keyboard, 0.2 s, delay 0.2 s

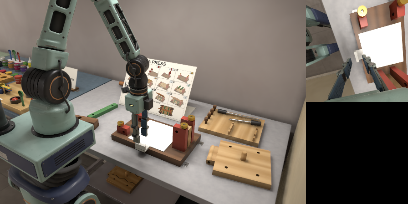R -49 550 800, 1 100 2, 52 -2 85, 41. Base. Camera 1500, 0 45 89, 100 0 0

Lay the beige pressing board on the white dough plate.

> d23 r33 s2 e1
